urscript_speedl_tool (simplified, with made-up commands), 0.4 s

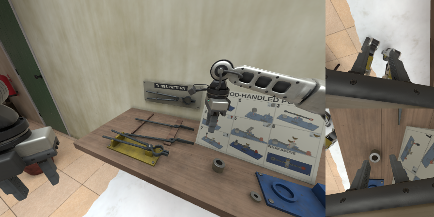R 187 242 361, 0 100 0, 19 0 98, 40. L -272 251 146, 0 100 0, 81 0 58, 40. Base. Camera 1254, 0 42 91, 100 0 0

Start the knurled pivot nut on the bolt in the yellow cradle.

right: speedl(in_tool([0.000, 0.000, 0.000, 0.00, 0.00, 0.00]), a=5)
right: rq_move(163)
left: speedl(in_tool([0.000, 0.000, 0.000, 0.00, 0.00, 0.00]), a=5)
left: rq_move(163)
set_base([-0.256, 0.001, -0.043])
